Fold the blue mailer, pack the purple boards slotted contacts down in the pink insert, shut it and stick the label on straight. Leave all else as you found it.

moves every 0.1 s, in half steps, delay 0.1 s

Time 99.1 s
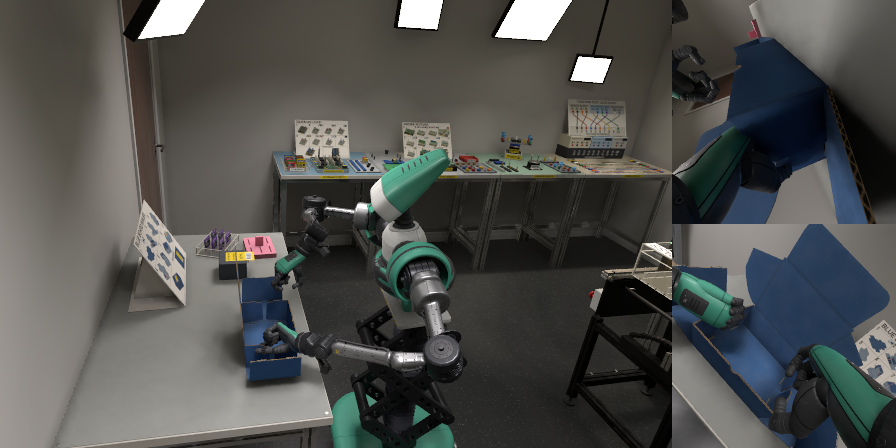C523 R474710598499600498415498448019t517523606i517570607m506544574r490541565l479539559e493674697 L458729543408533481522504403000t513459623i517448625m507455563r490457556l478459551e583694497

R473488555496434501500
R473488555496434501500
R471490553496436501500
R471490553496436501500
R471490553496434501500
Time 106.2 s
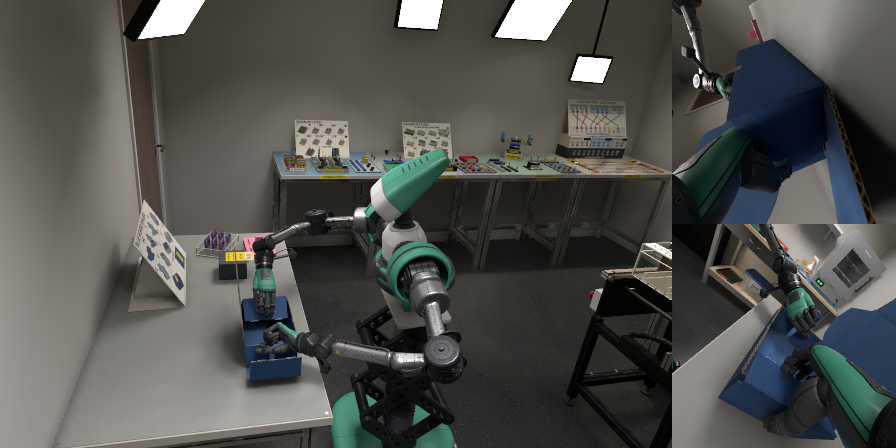C523 R459731598498599487520488403066t515504624i521584625m504585625r488585621l473583611e495690698 L458729544407533481522504403000t513459623i517448625m507455563r490457556l478459551e583694497

R485520504505502528500l499500498
R483522507505504528500
R483518505505504528500t500506500i499493500m500497500r500496500l499498498
R485516504506504530500t500505500m500496500r500496500l500497499
R486514504507504527500t500505500i500493500m500496500r500496500
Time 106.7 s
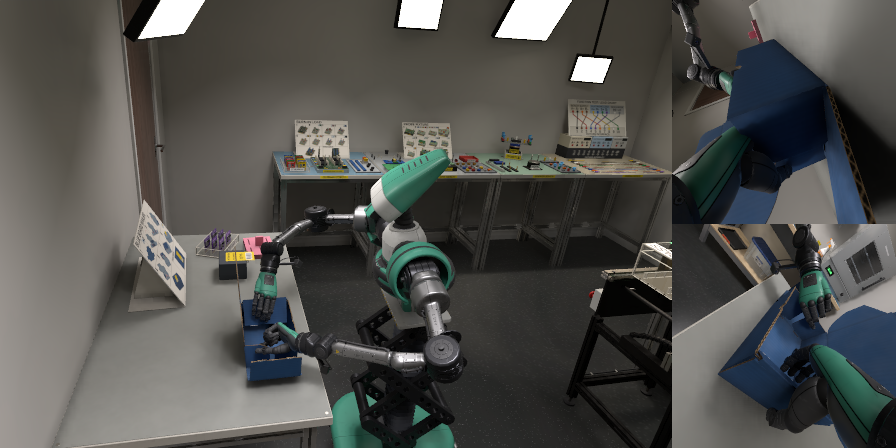C523 R455735599474596492520497402055t515513624i521582625m504584625r488579621l472581609e496687701 L459729544408533481522504403000t513459623i517448625m507455563r490457556l478459551e583694497

R487514506507504527500t500504500i500493500m500496500r500496500l500496500
R487516506504504524500t500504500i500493500m500496500r500496500l500496500
R487514506504504522500t500504500i500494500m500496500r500496500l500496500
R489514505504502515500t500504499i500493499m500496499r500496500l500497500
R489512505503502512500m500497500l500498500
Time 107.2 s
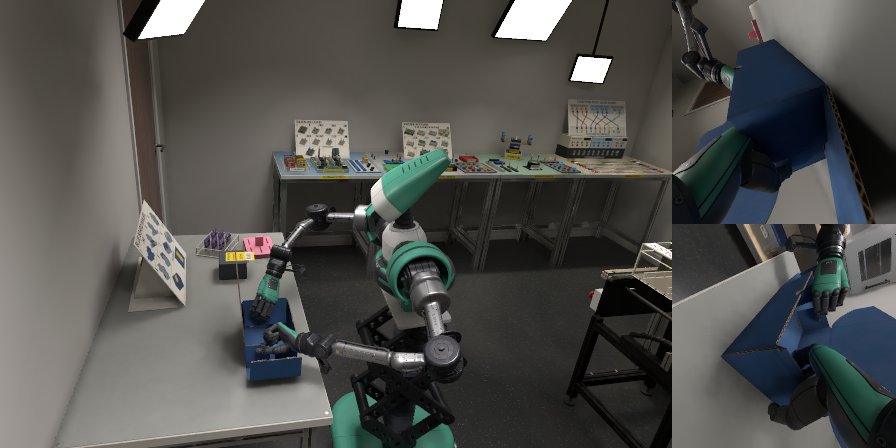C523 R452738601454588497516505401043t515519624i521578626m505577625r488573621l473575609e496686704 L459729543408533481522504403000t513459623i517448625m507455563r490457556l478459551e583694497

R491512506502502508500
R492512508
R492512508i499495500
Rt500501500i499494500
R493510506t500502500r500499500
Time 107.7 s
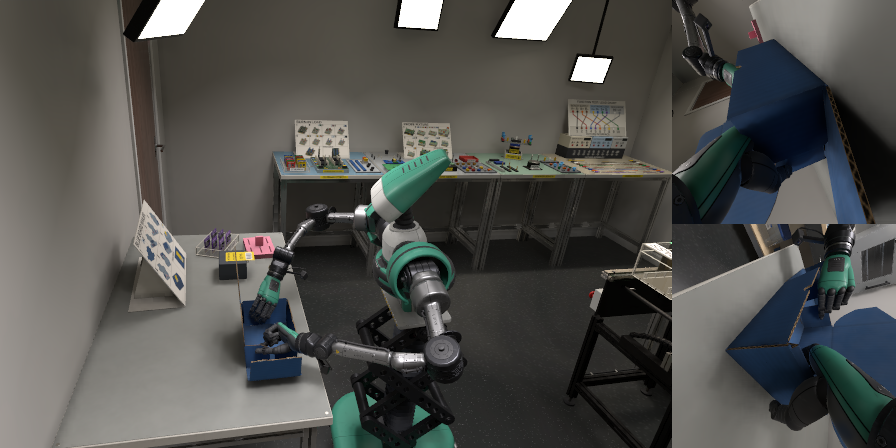C523 R452739601449586497516506401039t515522624i521576625m505575625r488571622l472573609e497687705 L459729543408533481522504403000t513459623i517448625m507455563r490457556l478459551e583694497

Rt500506499i500490499m500496499l500497500
R493510504t500507499i500490499m500495499
Rt500508499i500489499r500498500l500496500
Rt501507499i499489499m500495500l500497500
Rt501507498i499489498m500495499r500498500l500497500
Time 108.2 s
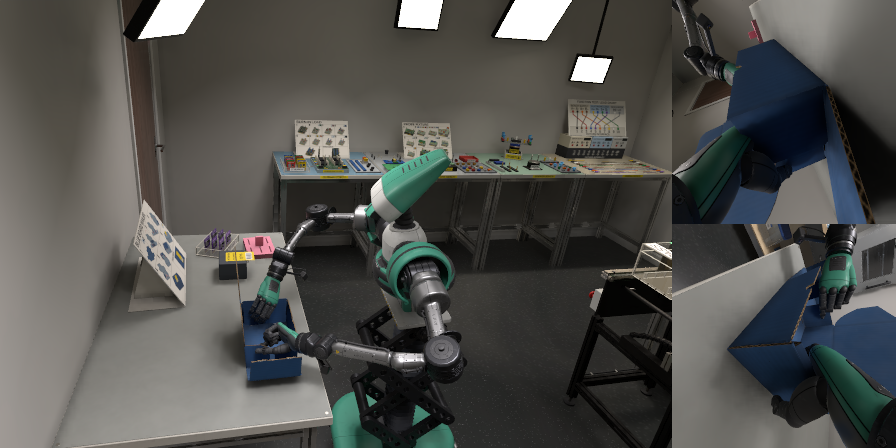C523 R451740602449586497516506401027t516530623i521572625m505572624r488570622l472570609e497687705 L459729543408533481522504403000t513459623i517448625m507455563r490457556l478459551e583694497

Rt501507498i499488497m500494499r500498500l500497500
Rt500507498i500487497m500494499l500497500
Rt500506499r500498499
Rt500506499i500487498m500494499r500498499l500498500
Rt501507498i499487497m500494499l500498500
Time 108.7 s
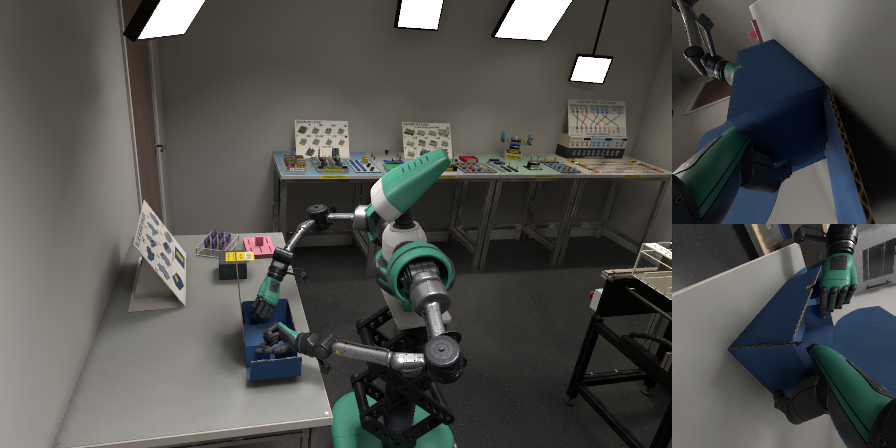C523 R451740602449586498516506401016t516537621i521568625m504568625r488567621l472565609e497687705 L459729543408533481522504403000t513459623i517448625m507455563r490457556l478459551e583694497

Rt501509497i499486496m500493498l500497500
Rt501511496i499485496m500493498l500497500
Rt501511496m500493498r500499500
Rt501512496i499485496m500493498
R494508502t502514495i499484495m500492498l501498500
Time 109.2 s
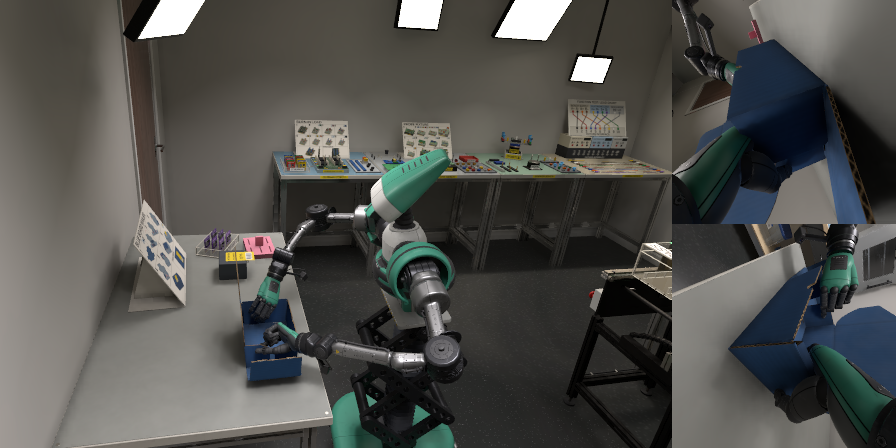C523 R451740602449586498516507401011t516539621i521565625m504565625r488566621l472562609e497687705 L459729543408533481522504402000t513459623i517448625m507455563r490457556l478459551e583694497

R494516502t502515494i500483495r500499500
R494522502t502516494i500483495m500492498l500498500
R494526502t503517493m500493498r500498500
R496528501t504519492m500494498l500498500
R496528501t504521491i499487496
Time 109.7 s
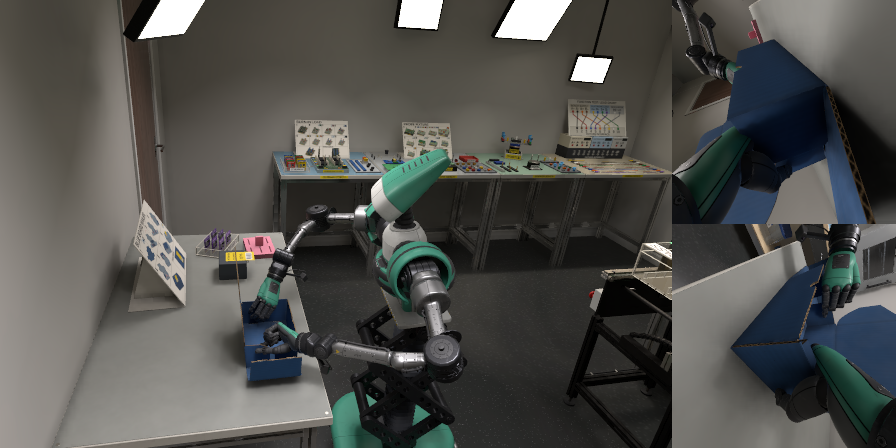C523 R451741602449586498515506401004t515540621i521559624m504560624r488564621l472560609e497688705 L459729543407533481522504403000t513459623i517448625m507455563r490457556l478459551e582694497

R496524501t502511496i499494498m500498499l500499500
R496512501t500500499i500501500m500501500r500501500l500501500
R494504502t500499500r500502500l500502500
R494498502t500499500i501502500m500502500r500503500l500503500
R496494501t501506500i500495499m500499500r500496501l501499500
Rt503520493i499487495m500494498r500492501e499490502
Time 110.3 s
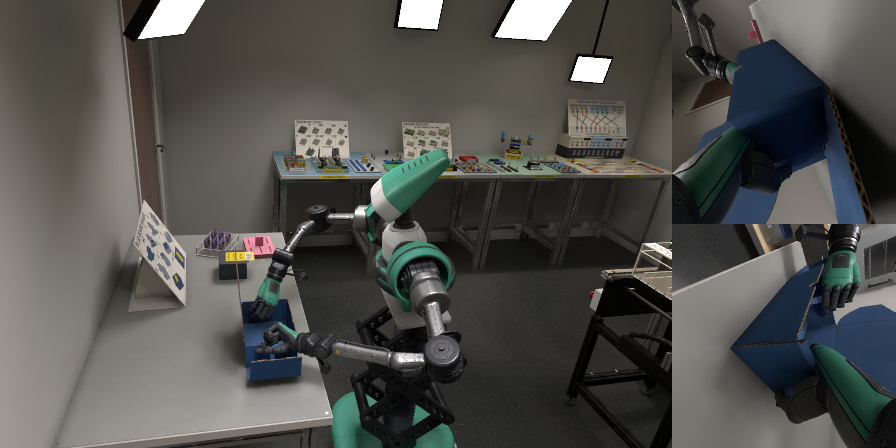C523 R451741602450586498515507401009t515538621i521561625m504562624r488565621l472561609e497688705 L459729543408533481522504403000t513459623i517448625m507455563r490457556l478459551e583694497

Rt505530486i499480492m501490497l501497499
Ri499481492r500495498l500497499
R498504499t504528485m501491496r500493497
R498512499i497481492m500490496
R498518499r501495498
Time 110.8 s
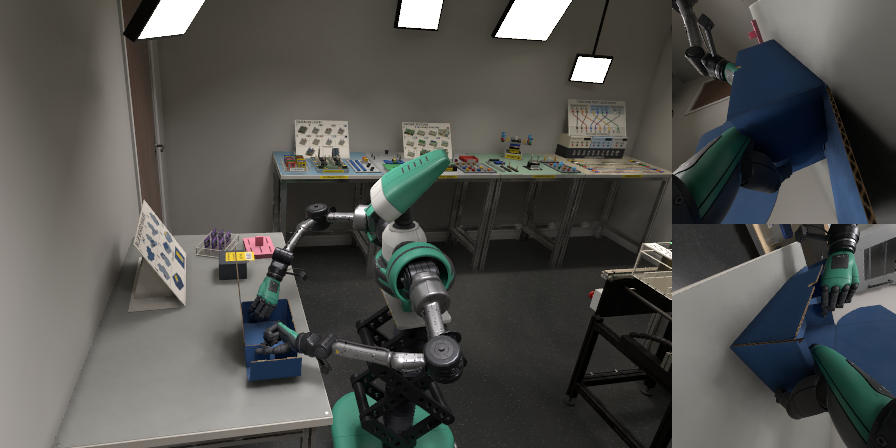C523 R451741602449586498516507401004t516541622i522559625m505560624r487561622l472560609e497687705 L459729544407533481522504402000t513459623i517448625m507455563r490457556l478459551e583694497

R496522499
R496524499
hold
hold
Rt505527486i502483493m501493497r500496499
R494524500t505523489i502486495m501494498r500497499
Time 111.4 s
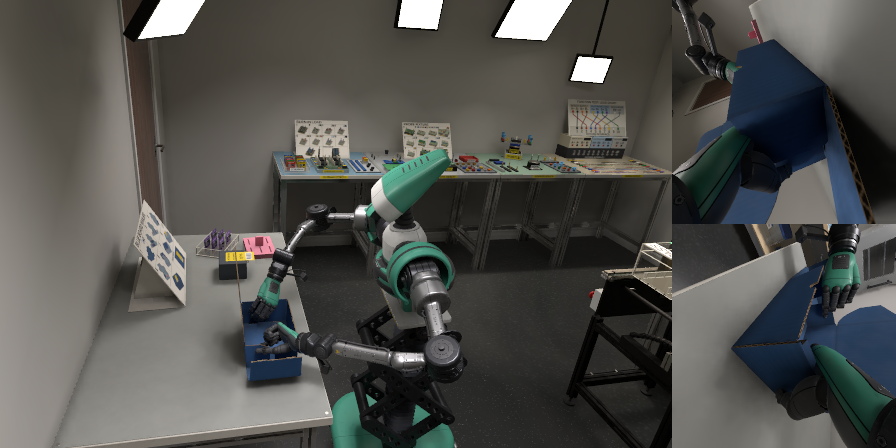C523 R452741602449586498516506401003t514541622i518559624m504560624r488560621l472559609e497687705 L459729544408533481522504403000t513459623i517448625m507455563r490457556l478459551e582694497

R494528500t504520491i501487496m500495498
R494534502t503518492i499489496l501499500
R494536502t503517493m500496498r500498499
R494540502t503516494i500491497m500497499
R494542502t503515494
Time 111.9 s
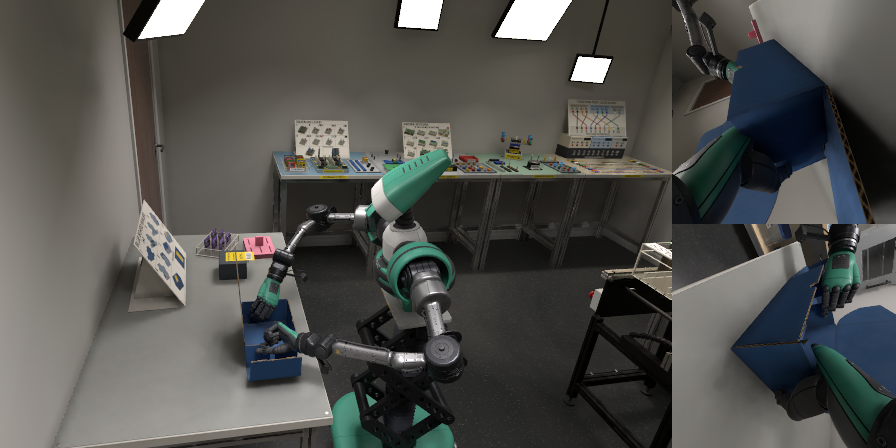C523 R451742602449586497515506401004t514539622i521557624m504559623r487559621l472559609e497688705 L459729543408533480522504403000t513459623i517448625m507455563r490457556l478459551e582694497

R495544503r500499500
R495544503t504515494
R495544503i499493498
Rt504515495
hold
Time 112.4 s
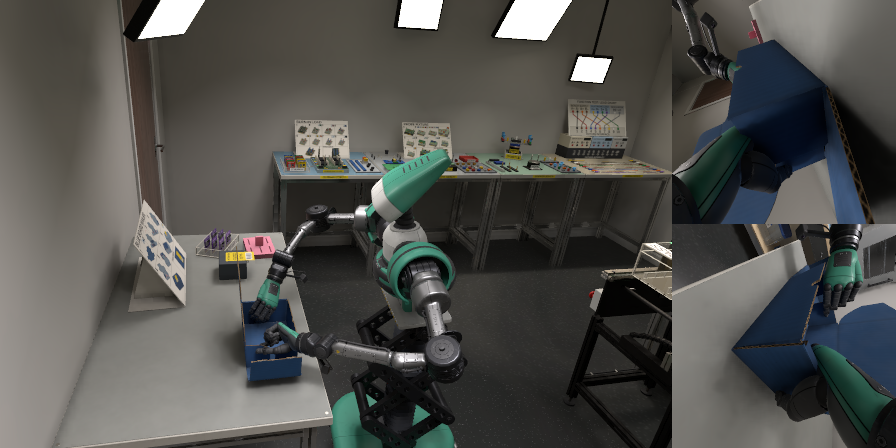C523 R452743602450587498515506401005t513538622i520557624m504558623r487559621l473559609e497688704 L459729543408533481522504403000t513459623i517448625m507455563r490457556l478459551e582694497

hold
R493534504t506525489i500488495m501496498r500498499l500499500 L499526496t503482492i503518491
R493528504t507531484i500484493m501494498r501497499 L497520497t499500500i500501500
Rt507532484 L497516497t500501500i500499500
R495528503t507532483i498483492m500492497l500498500 L499506498t500501500i499499500
L501472498t500501499i500498499
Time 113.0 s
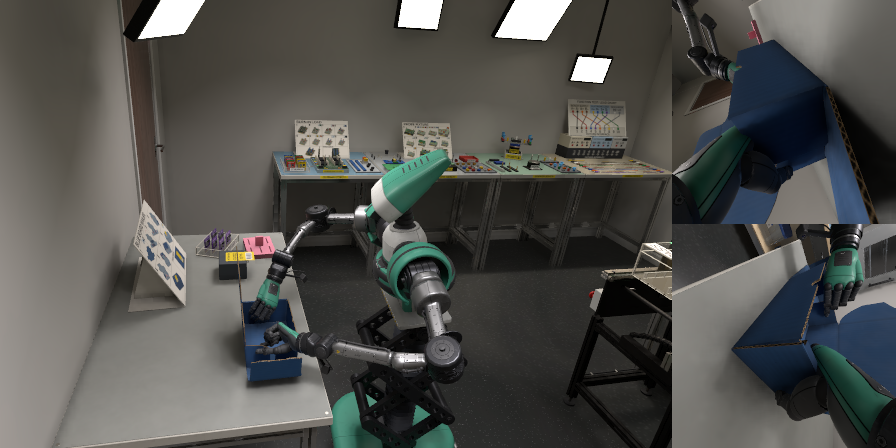C523 R451742602450587498515507401004t513538623i523557624m504558624r488559621l473558609e497688704 L459729543407533480522504403000t513461624i517447625m507455563r490457556l478459551e583694497

Rr500497499 L504436493497500511500t500502499i500498499
Rl500498499 L504428484500500500500t501509500i499490500m500502503r500502504l500501502
L504452482504500484500t501509501i498489501m500503505r500501503l501502505e500426485
L502468485506500476500i498492501m500501507r500502507e498450492
R495526503 L504470484507500473500t501503501r500500504
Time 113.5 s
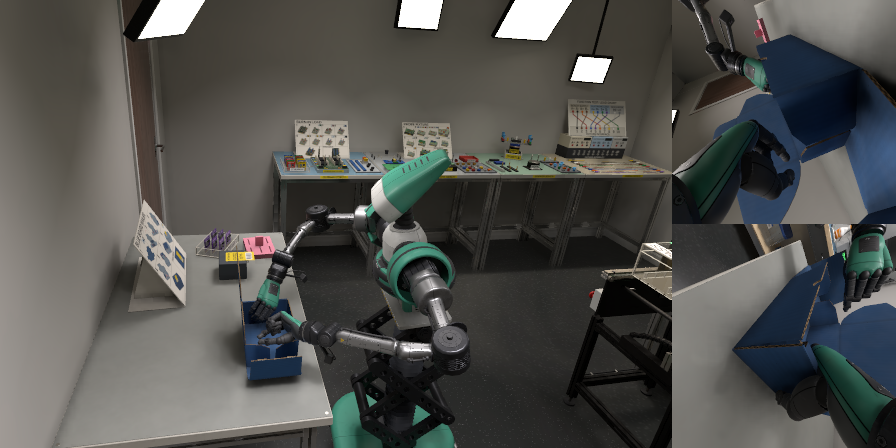C523 R452743602451587498515507401004t512538623i518557624m504558623r488558621l472557609e497688704 L461717542408534481522503402006t514469623i516438625m507457566r490458559l478460553e585684495

L509468473510502460500m500500504r500500504l500500502
L514466459515504448500m500500502r500500502l500500502
L518468452517504440500m500500502r500500502
L519472447517504438500m500500502l500500502
L519476445517502438500r500501501
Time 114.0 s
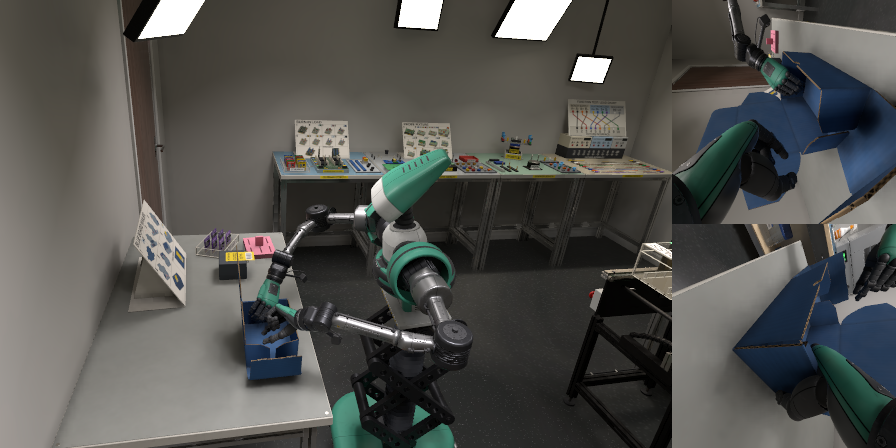C523 R452743602451587498515507401003t512538623i518557624m504558623r488558621l472557609e497688704 L466709534426567488521506402011t515472624i515435625m507458572r490459564l478461558e584680495

L517478446517502438500m499499502r500501501
L516480444514502436500r500501501e443424505
L516480442514502436500e435430511
L516482444516502436500r500500501
L513484449515502440500
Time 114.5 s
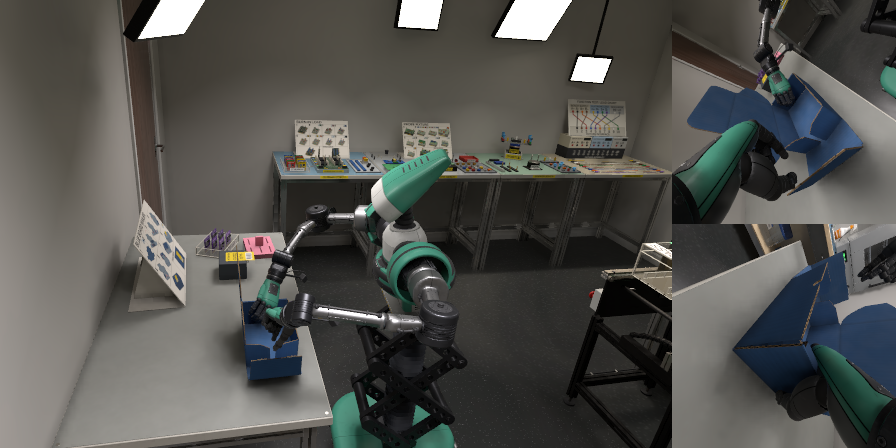C523 R452743602451587498515507401003t512538622i518557624m504558623r488558621l472557609e497688704 L474704520476597503522509403011t515472624i515435625m506457574r490460566l478461559e568661496

L505490465508502461500
hold
hold
hold
hold
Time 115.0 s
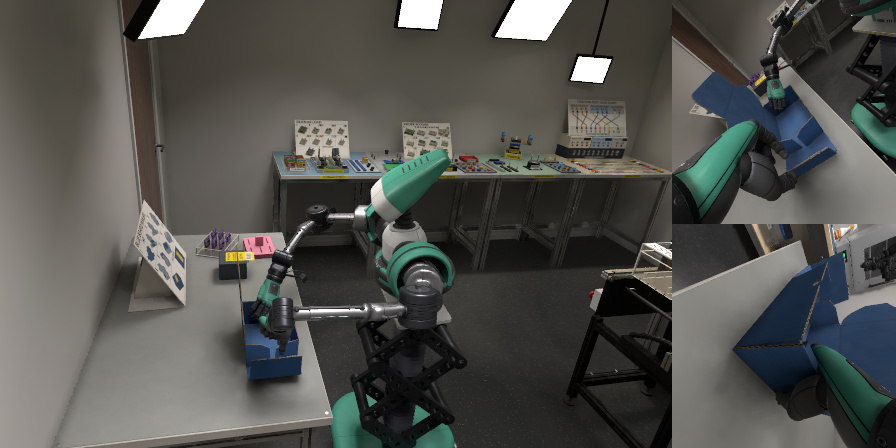C523 R452743602451587498515507401003t512538622i518557624m504558623r488558621l472557609e497688704 L477702515498600509522509403011t515472624i515435625m506457574r490460566l478461559e561656498

hold
hold
L495504497
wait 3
Lt500501500i500498500m500500501
Lt500509502i500488502m500499511r500501505l501501501
Lt500524502i502475502m499490532r499499525l502503513
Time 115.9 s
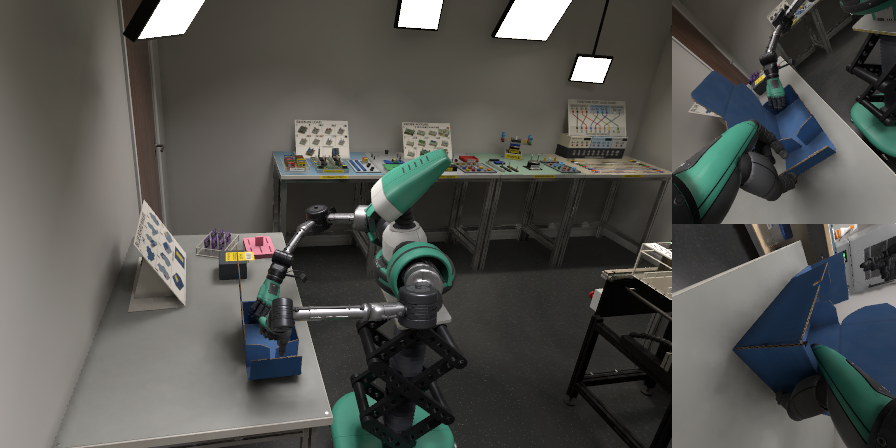C523 R452743602451587498515507401003t512538622i518557624m504558623r488558621l472557609e497688704 L476702515498600508523509403011t515472624i515434626m506457574r490460566l478461559e561656498

Lt500533500i502467499m498462547r496473550l499491538
Lt500531497i504473497m498441538r497442549l493459547
Li505484497m499448518r499442529l491438530
Lm500472502r500459505l494446505
Lm500490499r501482498l498471493
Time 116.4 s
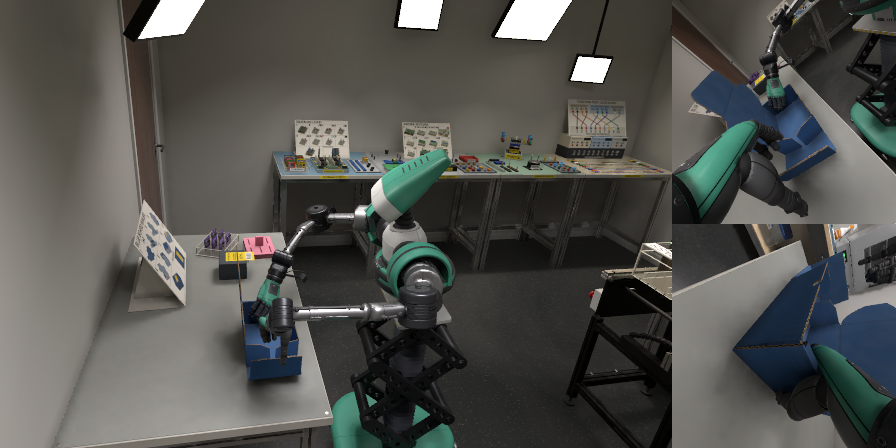C523 R452743602451587498515507401003t512538622i518557624m504558623r488558621l472557609e497688704 L476702515498600508523509403094t515509624i519396625m504404626r487411624l473425610e561656498

Ll501490495
Ll500495497
hold
hold
hold
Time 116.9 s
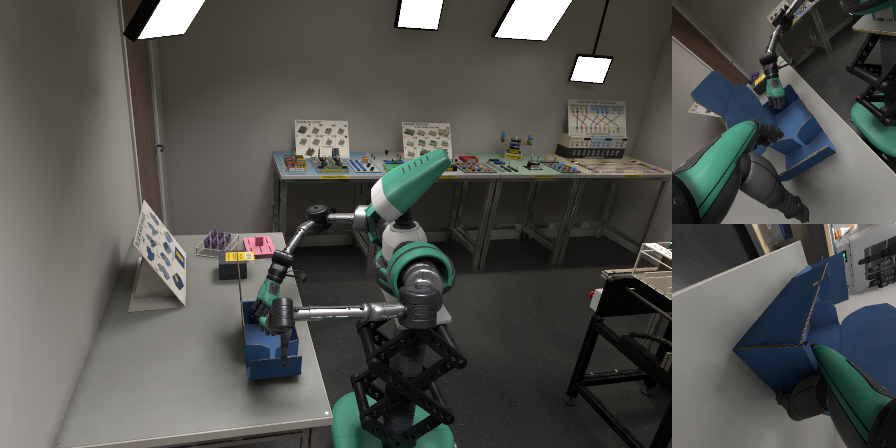C523 R452743602451587498515507401003t512538622i518557624m504558623r488558621l472557609e497688704 L476702515498600508523509403096t515512623i521394624m504394625r488394622l472398603e561656498

hold
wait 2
L511518462t500495501i500504501m500501500r500501500l500502501
L527534422t500489501i500511501m500507500r500506500l500506503
L536550402t500485501i500515501m500512500r500511500
L530560411t500492500i500511500m500512500r500511500l500505502
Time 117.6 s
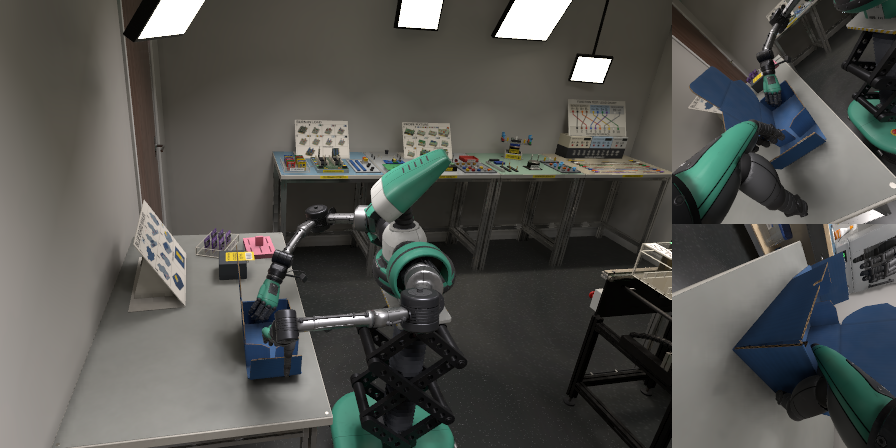C523 R452743602451587498516507401003t512539622i518557624m504558623r488558621l472557609e497688704 L480706505498600509523509403089t515504624i521403626m504398625r488398622l472404606e562658498

L517580438499500498500t500495500m500510500r500510500l500504502
L500598467t500498500m500505500r500504500
L489610489t500495500i500502500m500499500r500504500
L483610505t500499500i500501500m500501500
L479596530
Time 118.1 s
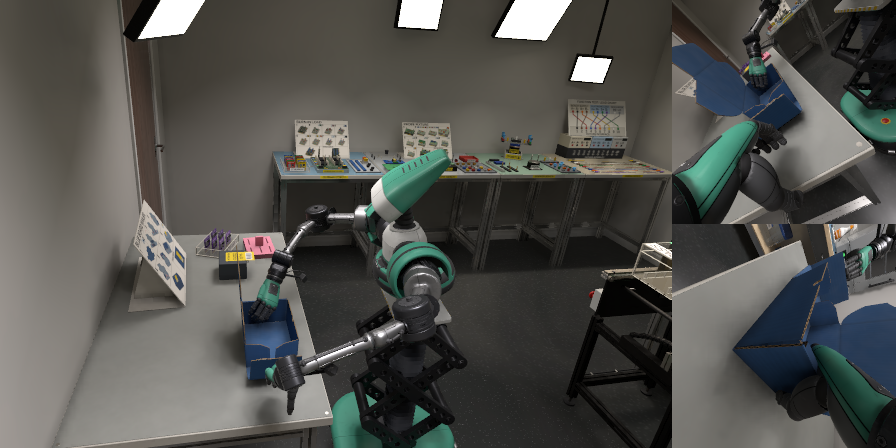C523 R452743602451587498515507401003t512538622i518557624m504558623r488558621l472557609e497688704 L483729494498600509523509403070t515495624i521411625m504408625r488409622l472409608e559664497

L476576550t500501500i500499500
L482542540
L490516517
hold
hold
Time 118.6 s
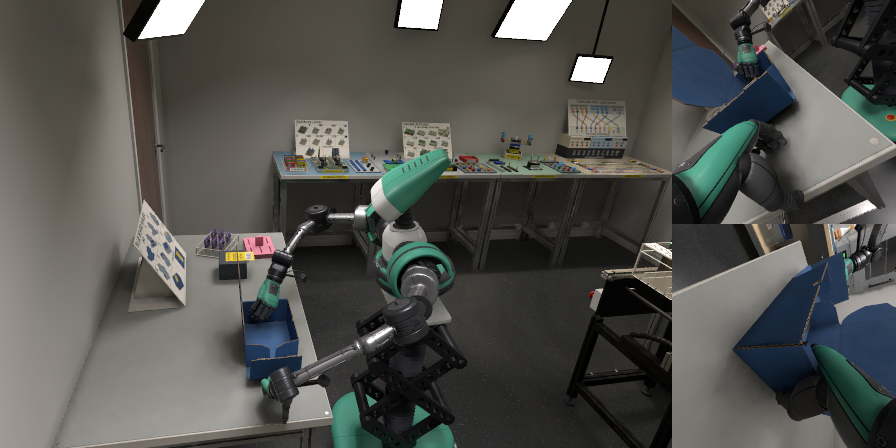C523 R452743602451587498516507401003t512539622i518557624m504558623r488558621l472557609e497688704 L479741502498600508523509403070t515496624i521411625m504410625r488410622l472409608e554667498

hold
hold
hold
L498500501
hold
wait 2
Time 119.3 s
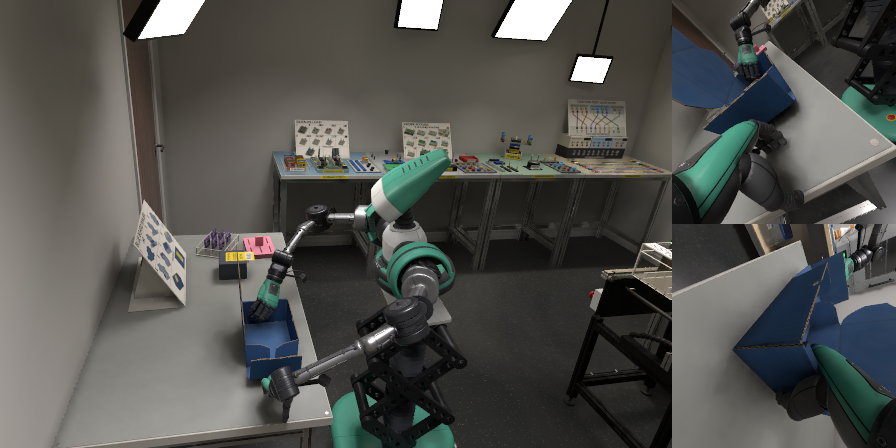C523 R452743602451587498515507401003t512539622i518557624m504558623r488558621l472557609e497688704 L480741502498600508523509403070t515496624i521411625m504410625r488410622l472409608e555666498

L502478475
L505450455
L505426455
L501424473
L499448488
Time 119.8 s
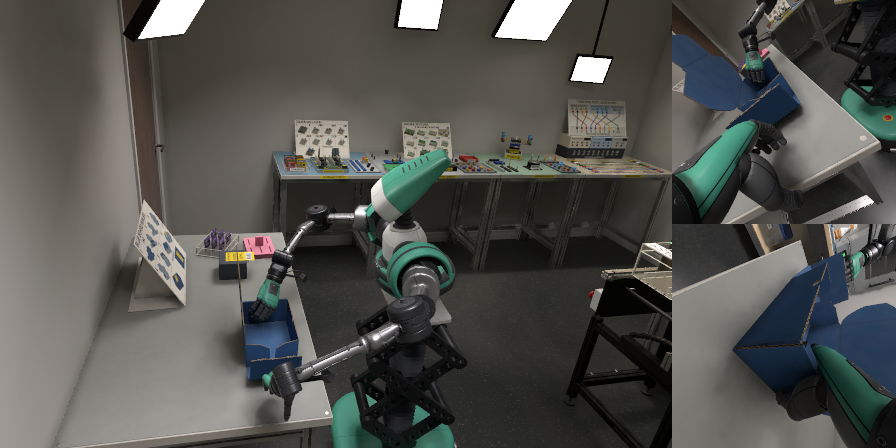C523 R452743602451587498515507401003t512538622i518557624m504558623r488558621l472557609e497688704 L481730494498600509523509403070t515496624i521411625m504410625r488410622l472409608e556665498

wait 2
L496504499
hold
L496502499
hold
L498500494
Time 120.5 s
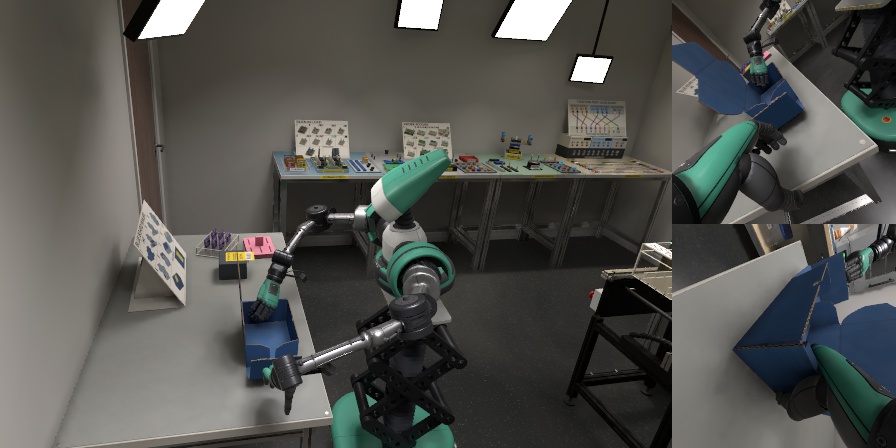C523 R452743602451587498515507401003t512539622i518557624m504558623r488558621l472557609e497688704 L481725494498600508523509403070t515496624i521411625m504410625r488410622l472409608e557663498

L503496489498498501500
L507492480498496501500
L513488472496494499500
L520486466496492499500e522492496
L525484460496490499500e528494495
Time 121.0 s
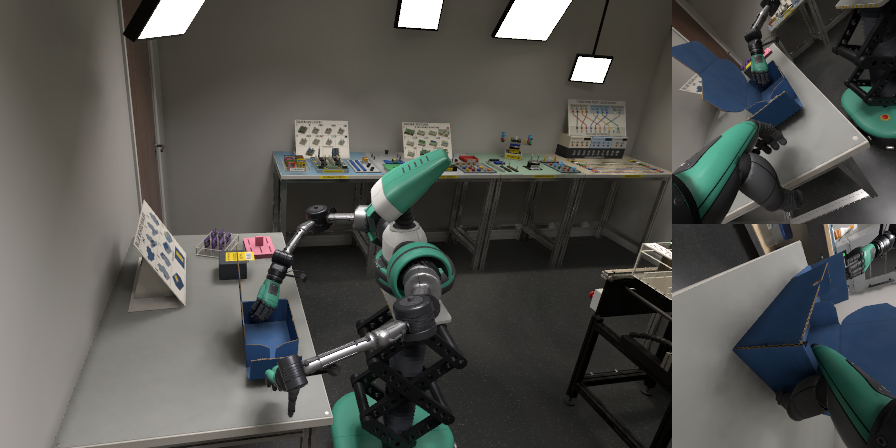C523 R452743602451587498515507401003t512538622i518557624m504558623r488558621l472557609e497688704 L484723489497600506526507404070t515496624i521411625m504410625r488410622l472409608e560663497

L528484457496490501500e530496494
L533486454496488499500e536502495
L538488455496488499500e538504494
L542492456498488499500e540512494
L541498458498488501500e540512496
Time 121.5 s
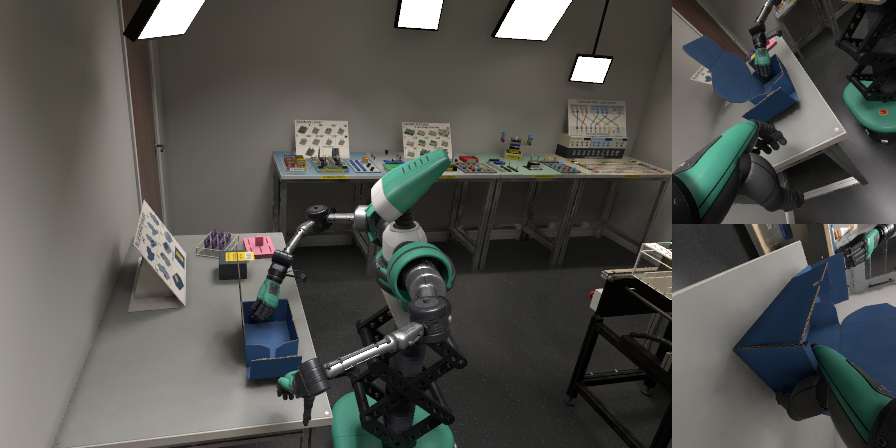C523 R452743602451587498515507401003t512538622i518557624m504558623r488558621l472557609e497688704 L494719477496600502535503407070t515496624i521411625m504410625r488410622l472409608e568663496

L540506465500488500500e536518495
L538510471502490499500e534526497
L534518479503492497500e528534497
L526524487506492498500e520538499
L518528497508494498500e515542500
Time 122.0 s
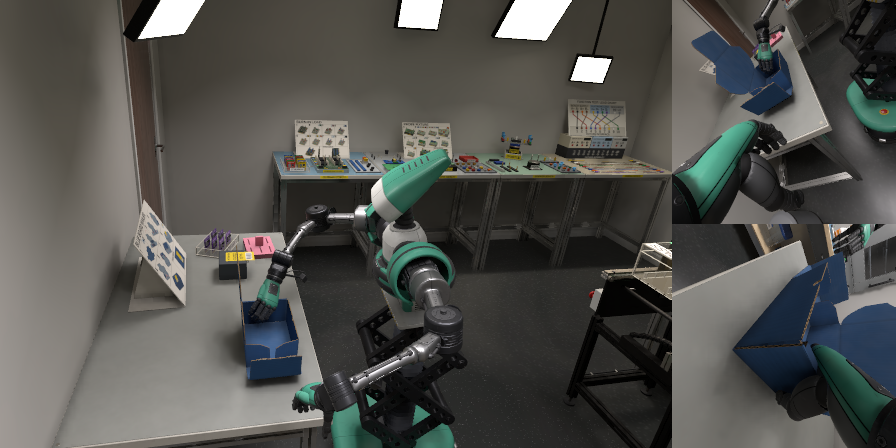C523 R452743602451587498515507401003t512539622i518557624m504558623r488558621l472557609e497688704 L504721470496600503544505410070t515496624i521411625m504410625r488410622l472409608e578669494

L506530507508498498500e510540499
Re501518504 L496532516508500498500e498544501
L483530521508504498500e488546503
L471526530508506500500e480542503
L461528541506510500500e474542505
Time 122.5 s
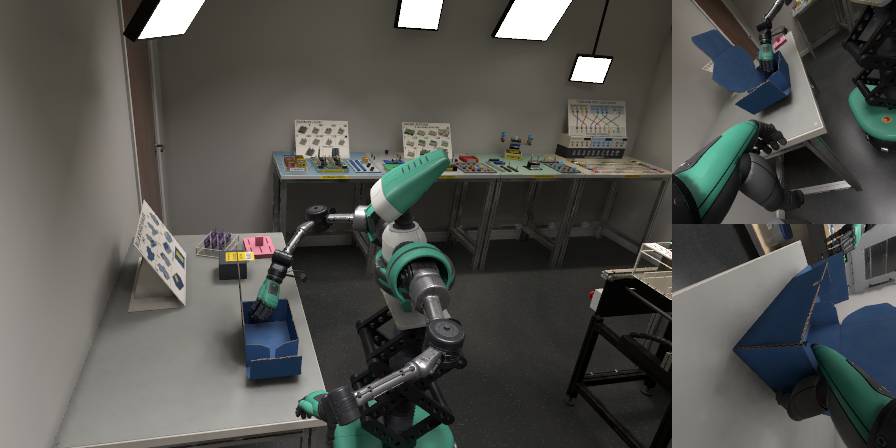C523 R452743602451587498516507401003t512539622i518557624m504558623r488558621l472557609e497688704 L505727472496599510545511411070t515496624i521411625m504410625r488410622l472409608e579679494

L455522543504512499500e469540506
L451510540502512499500e465530507
L449504540502512499500e458524507
L451500540500512500500e463518508
L450496538498512501500e463514508
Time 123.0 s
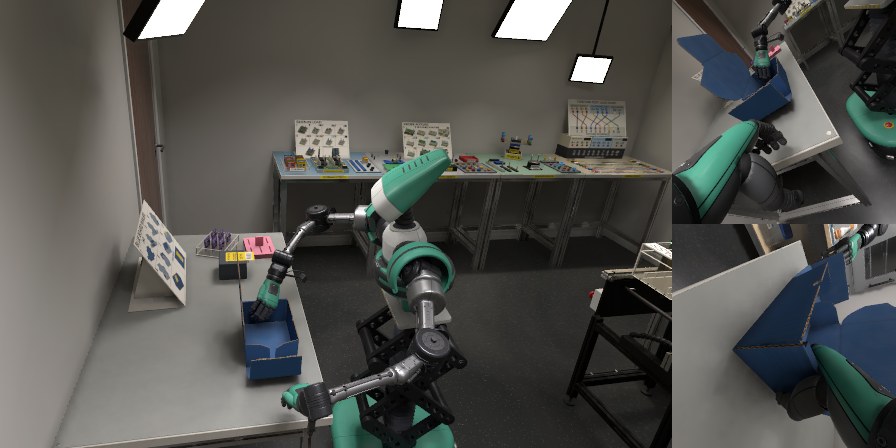C523 R452743602451587498515507401003t512539622i518557624m504558623r488558621l472557609e497688704 L494731484498599513535513407070t515496624i521411625m504410625r488410622l472409608e569689496

L451492536496512501500e463508508
L455488533496512501500e465504507
L462486529496510501500e470500506
L467488525496508501500e477500506
L472490520496508501500e479498506
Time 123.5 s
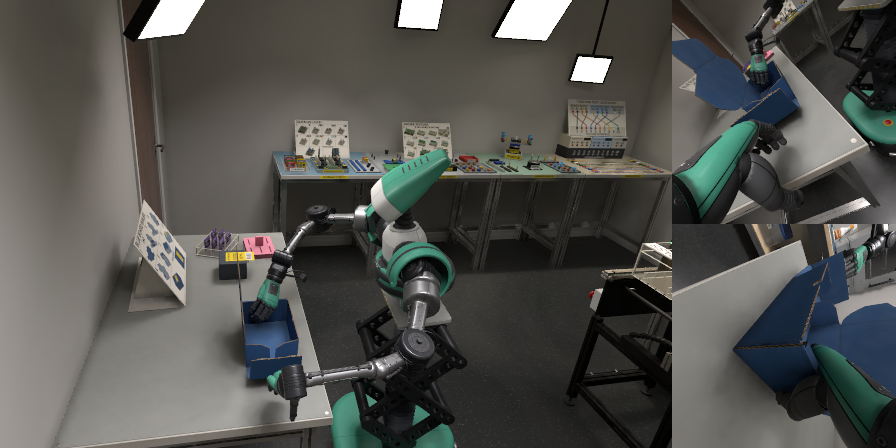C523 R452743602451587498515507401003t512539622i518557624m504558623r488558621l472557609e497688704 L484728492498599510526510404070t515496624i521411625m504410625r488410622l472409608e560690498

L479492514496506501500
L484496508
hold
L494500502
hold
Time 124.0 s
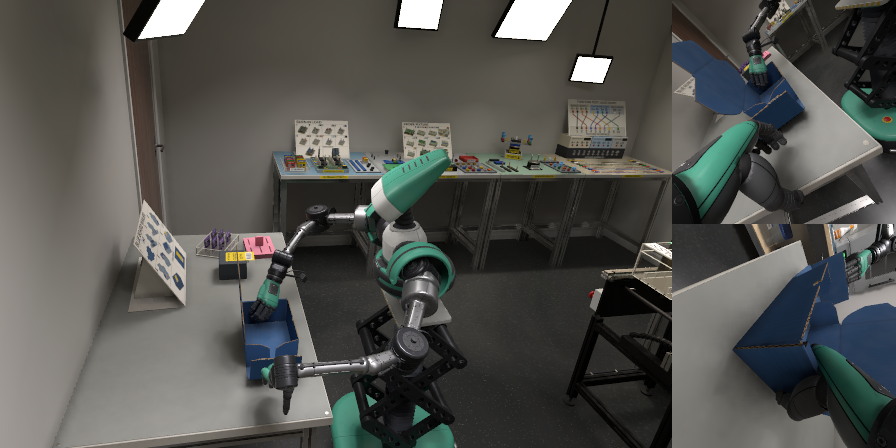C523 R452743602451587498515507401003t512538622i518557624m504558623r488558621l472557609e497688704 L481726494498600508523509403070t515496624i521411625m504410625r488410622l472409608e558690499

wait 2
L495538503500502500500
L495572512
L490580534
L486560549
L487534538
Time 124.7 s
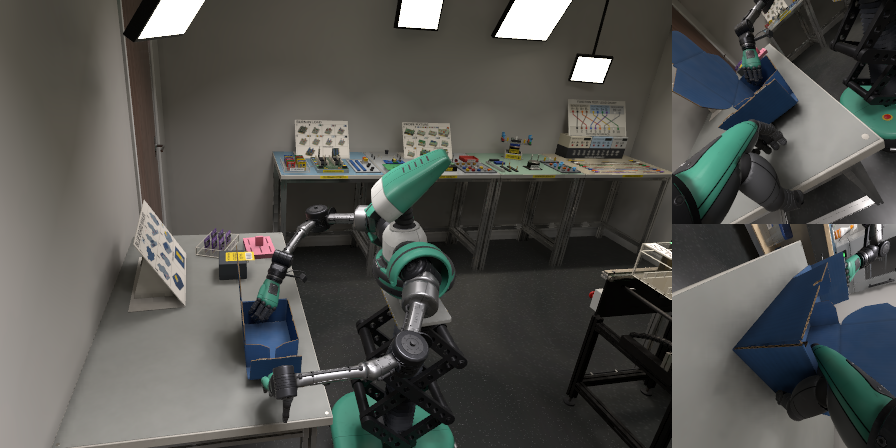C523 R452743602451587498515507401003t512538622i518557624m504558623r488558621l472557609e497688704 L481737497498600508523509403070t515496624i521411625m504410625r488410622l472409608e559693499

L494512516
hold
L498502499
hold
hold
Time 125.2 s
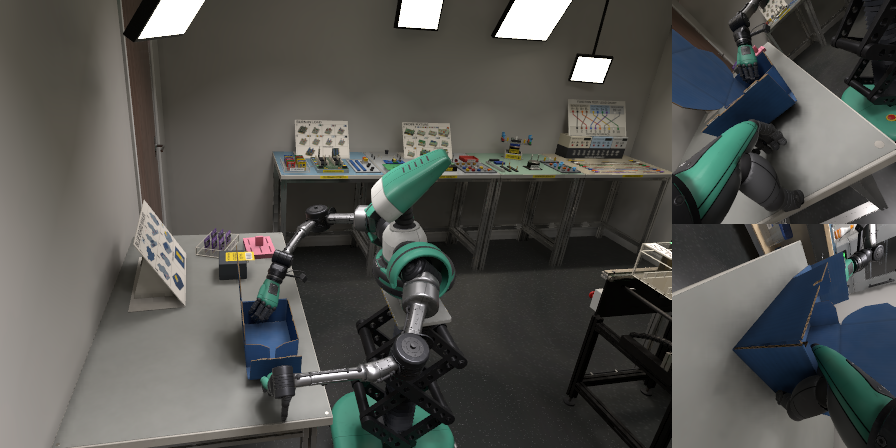C523 R452743602451587498515507401003t512538622i518557624m504558623r488558621l472557609e497688704 L480741502498600508523509403070t515496624i521411625m504410625r488410622l472409608e560695499

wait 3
L492502523
L487502543502500499500
L488492547509500502500
L489480536519500503500e502498499
L490474534528500505500
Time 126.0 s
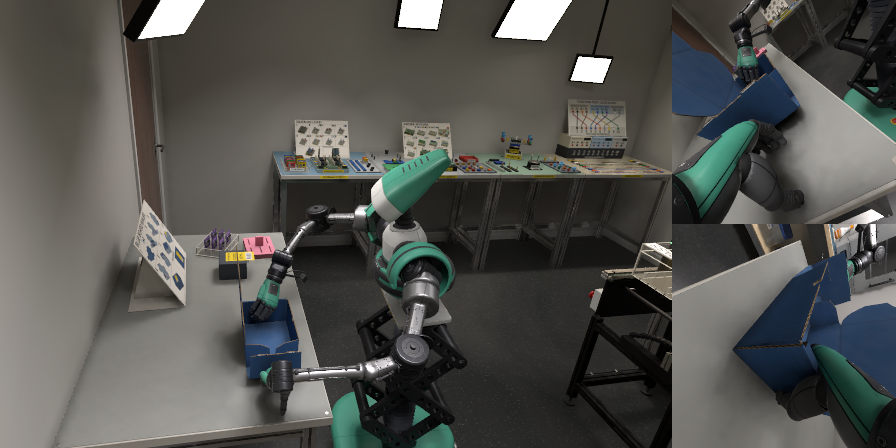C523 R452743602451587498515507401003t512538622i518557624m504558623r488558621l472557609e497688704 L478741508497599510523511403070t515496624i521411625m504411625r488410622l472409608e560696500

L487476538533500508500
L486478547533500508500
L485482552533500508500
L486482555531500506500
L486482555526500505500m500498500
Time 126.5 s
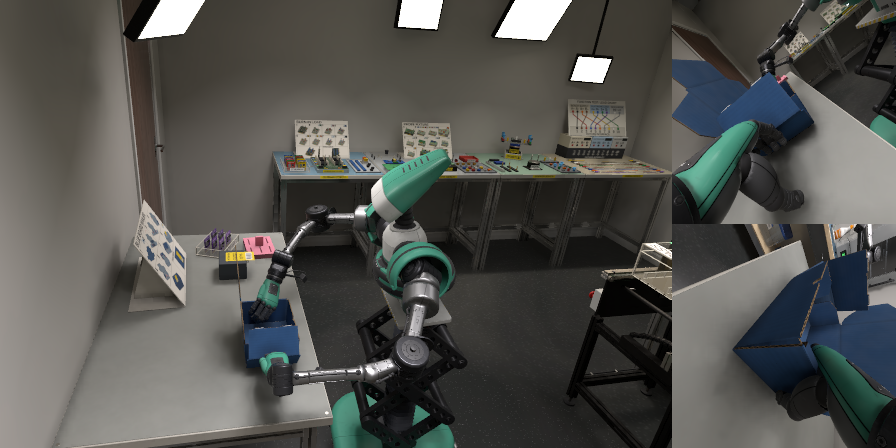C523 R451743602451587498516507401003t512539622i518557624m504558623r488558621l472557609e497688704 L476733521490591539521540411069t515496624i521411625m504412625r488410622l472409608e561699501

L488472547522500505500
L489464536519500503500
L490460532515500502500m501497499
L488462534511500503500
L485470545507500502500
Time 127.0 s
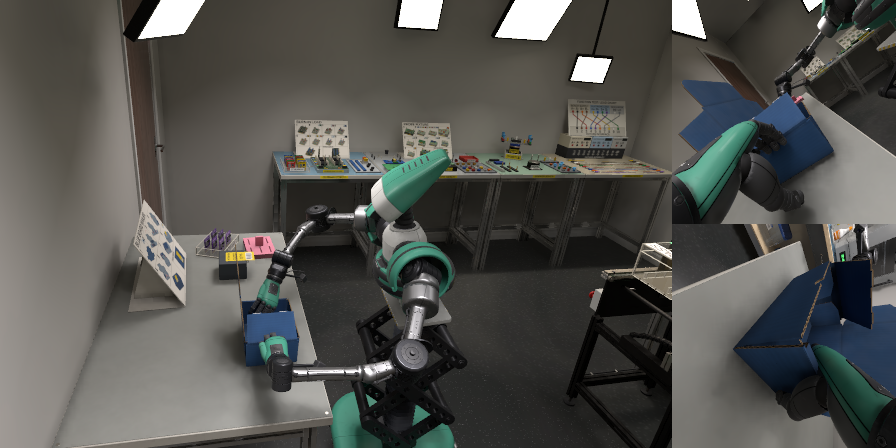C523 R451743602450587497516506401003t512539622i518557624m504558623r488558621l472557609e497688705 L473725532487584553519555419070t515496624i521411625m504411625r488410622l472409608e561701501

L483480560502500499500m500499500e494500502
L481494569495500497500m500501501e490500503
L482504571487500497500m499501501e486500504
L484512558474500495500e482494503
L488512540460500490500e477484500
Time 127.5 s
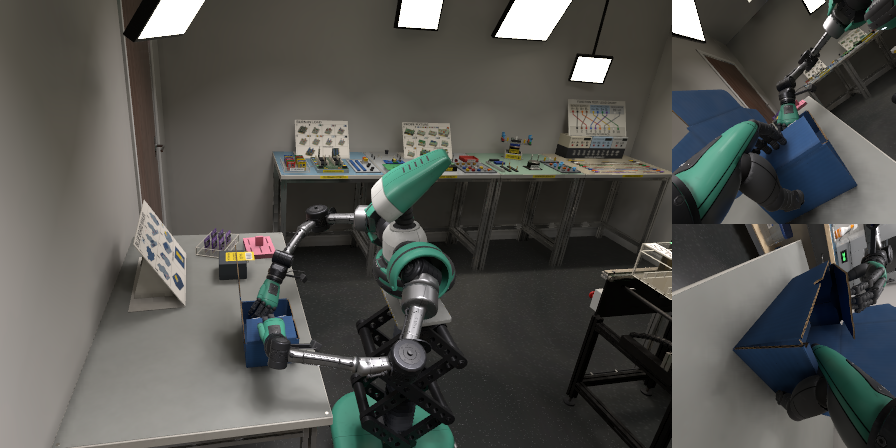C523 R451743602450587498515507401003t512538622i518557624m504557623r488558621l472557609e497688704 L470721548488586550519552417070t515496624i521411625m504410625r488410622l472409608e558701502

L490518523454500489500e473480501
L491528515452500490500t500497500i500503500m500503500r500502500l500504501
L491536506460500496500t500495500i500505500m500505500r500504500l500506501
L492540500468500504500t500495500i500505500m501500500r500504500l500506500
L490536494477498514500t500495500i500501500m500498500r500505500l500504500
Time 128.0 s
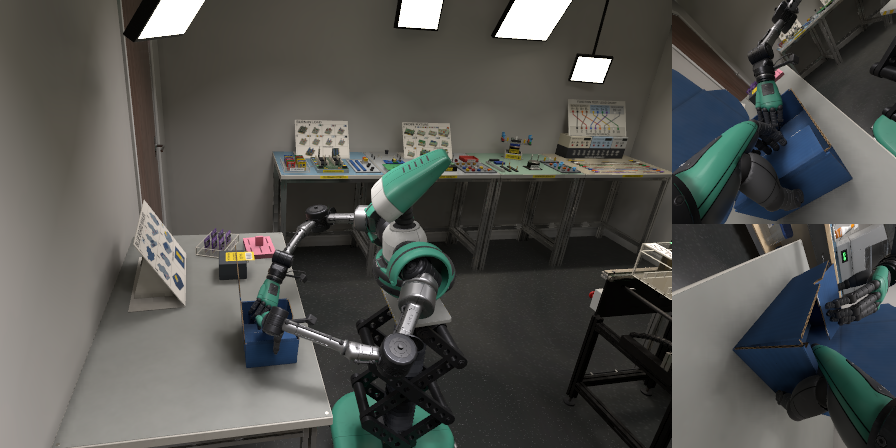C523 R451743602450587499515507401003t512538622i518557624m504558623r488558621l472557609e497688704 L469727552494598518522519404066t515493624i521413625m504412625r488412622l472413609e553697503

L489526490480498520500t500495500r500505500l500504500
L489520489483498523500t500495500r500505500l500505500
L487518489483498523500t500496500r500505500
L487518489483498523500t500496500r500505500l500504500
L487516489483498523500t500496500r500505500l500505500
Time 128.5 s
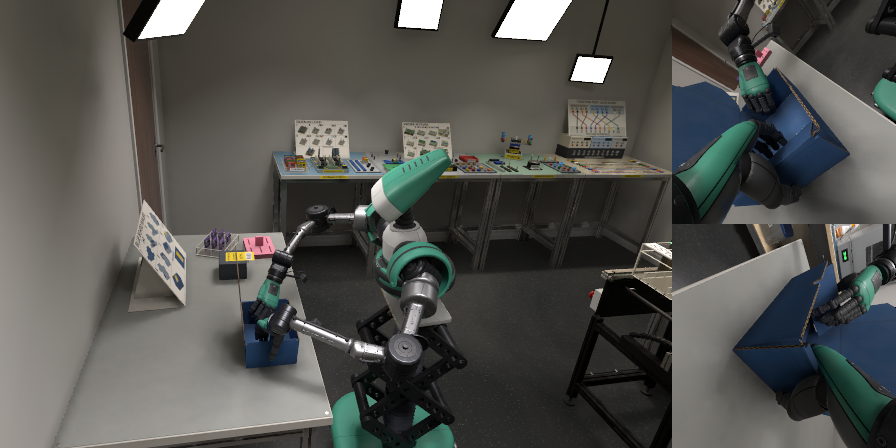C523 R451743602450587499515507401003t512538622i518557624m504558623r488558621l472557609e497688704 L466733549478598500522505403060t515486624i522412625m504411625r488420622l473421609e557696501

L489516489483496523500t500496500r500505500l500505500
L489516489485496523500t500497500r499500500l500505500
L489516490487496520500t500497500i500501500l500505500
L489514489488496518500t500497500l500505500
L491514490491496513500t500497500l500505500
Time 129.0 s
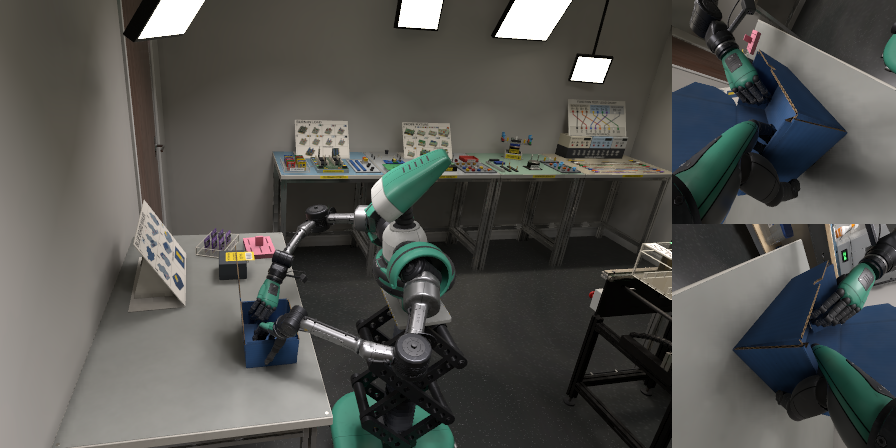C523 R451743602450587499515507401003t512538622i518557624m504558623r488558621l472557609e497688704 L463736546460590486524496403054t515481624i521413625m504411625r487422622l472428609e562694499

L494512491494498510500t500497500l500505500
L494510491t500497500l500505500
L496510493t500497500l501500500
L496508493498498501500t500497500
L496506493
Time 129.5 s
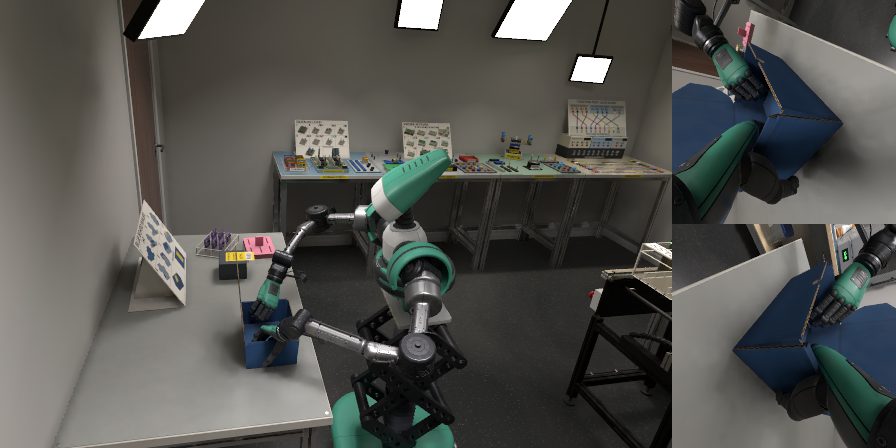C523 R451743602450587499515508401003t512538623i518556624m504558623r488558621l472557609e497688704 L463738545453586482526494404050t516477624i522412625m504411625r487421622l473432609e565694498

L496506493t499497500l500501500
Li499502500l499500500
L495508495t500497500
Lt500497500
Lr501501500l501501500
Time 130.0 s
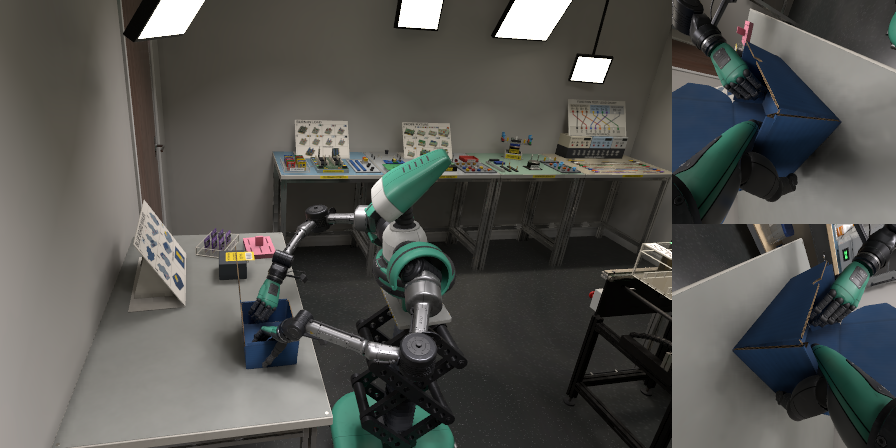C523 R451743602450587500515508401003t512538623i518556624m504558623r488558621l472557609e497688704 L463738544452586481526493404047t515473624i521411625m504411625r487421622l472430609e565693498

Lt500497500
hold
Lt500498500
Lt500498500
hold
Lt500498500
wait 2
Lt500498500
hold
L497508497t500498500
